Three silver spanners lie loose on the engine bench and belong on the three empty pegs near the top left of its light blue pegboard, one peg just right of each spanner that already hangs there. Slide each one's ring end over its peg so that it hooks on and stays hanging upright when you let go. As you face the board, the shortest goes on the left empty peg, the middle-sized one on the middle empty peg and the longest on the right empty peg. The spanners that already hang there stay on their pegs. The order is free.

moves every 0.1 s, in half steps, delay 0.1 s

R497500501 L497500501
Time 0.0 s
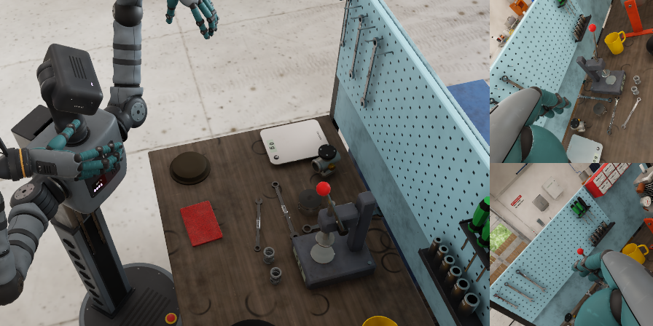C550 R422706441554518582583504444096t515488623i521606624m504606625r487607622l472604602e372754381 L462710537500600500413500550096t515512623i521394624m504394625r487393622l472396602e418719566

Lm500502500
Li498500500m500519499r500511501l500502501
Li496500500m500544485r500542494l502524507
Li495500500m502554462r502563467l506554496
Lm502539457r503549448l507560468
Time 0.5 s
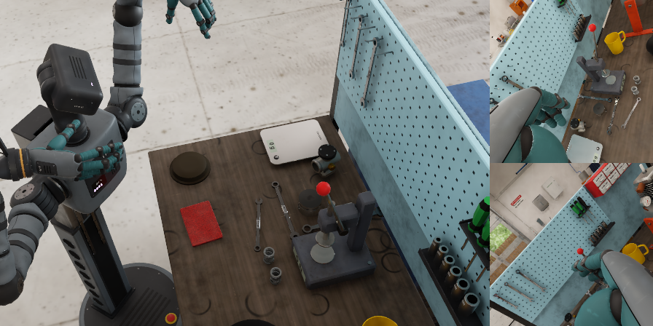C550 R422706441554518582583504444096t515488623i521606624m504606625r487607622l472604602e372754381 L463710537500600500413500550080t515512623i517394624m504440608r488439612l474425609e418719566

Li498500500m502516470l505537455
Ll501510466
Lm500501494l500500486
Li500501500m500500496r500500495l500499494
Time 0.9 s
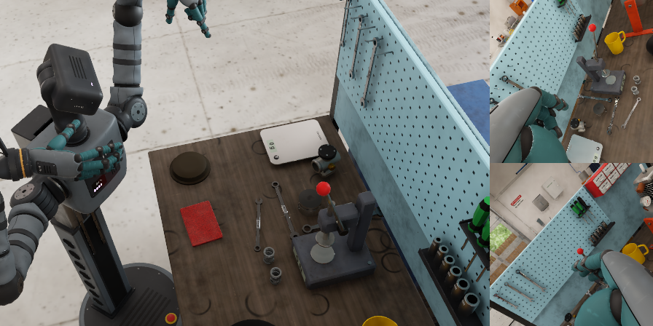C550 R422706441554518582583504444096t515488623i521606624m504606625r487607622l472604602e372754381 L462710537500600500413500550072t515512623i515395624m506456578r490460571l479462564e418719566

L501506503t500494501i500506501m500500497
L506516506498498499500t500489501i500511501
L515536510497496501500t500488501i500514498
L526560514497494501500t500489499i500514492
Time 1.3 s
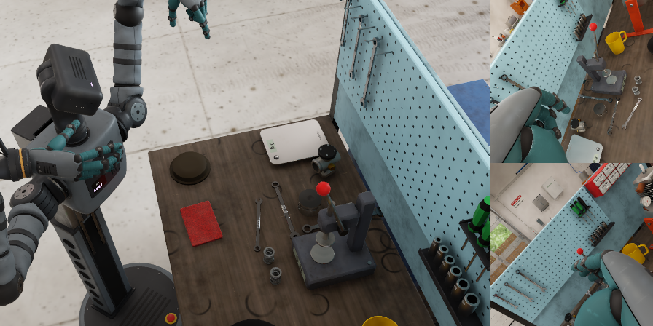C550 R421706441554518582583504444096t515488623i521606624m504606625r487607622l472604602e372754381 L464714537500600499413500549055t515502624i515407625m506456574r490460566l479461560e418722570

L537580516497492501500t500489493i500514484
L542592514497490501500t500487485i500511486
L543596509496490500500t500490484i501510491
L541596504496492500500t501492489i502510497
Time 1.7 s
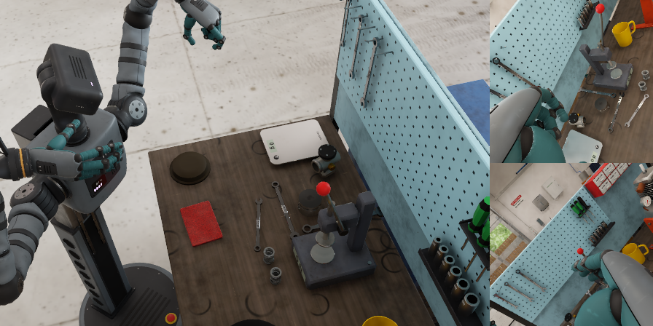C550 R422706441554518582583504444096t515488623i521606624m504606625r487607622l472604602e372754381 L473731540499600497410500543033t516487614i516423609m506456574r490460566l479461560e421732579

L540598497497492501500t501489495i501510499
L537598490496490503500t501490498i500505500e533572527
L535596485495490502500t501490500i500504501e534572521
L536596481496490500500t500499499i501504498m500500499r500499499l500500499e535572515
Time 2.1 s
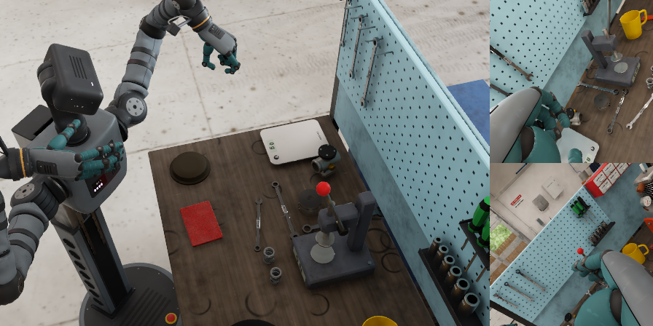C550 R422706441554518582583504444096t515488623i521606624m504606625r487607622l472604602e372754381 L483755538498600493407501536014t517474606i517433608m506456574r490460566l479461560e430753588

L533596472497492501500t499505500i500502500m500501500r500499500l501500500e522558510
L531596469497492501500t500501500m500500501e501534507
L528596465497490501500t501497500m500500501
L527594462497490501500t501496500
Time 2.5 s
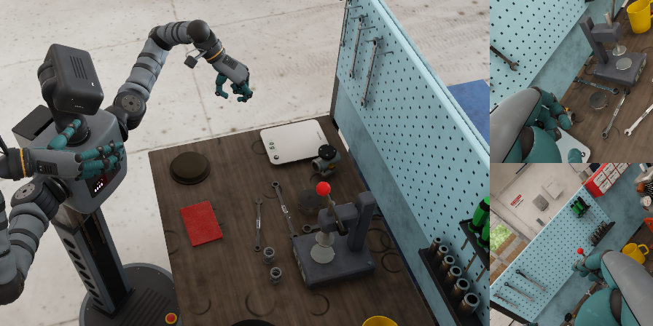C550 R422706441554518582583504444096t515488623i521606624m504606625r487607622l472604602e372754381 L491777531498600490405501530014t517474606i517435608m506457575r490459566l479461560e432761590

L527594458497490501500i500503499
L527592455496490500500t501492497i502509496m500500497r500500498l500500498
L524592452496490500500t500498500i500500501m500499500r500501500l499500500
L522592451496490500500i499497501m500500501
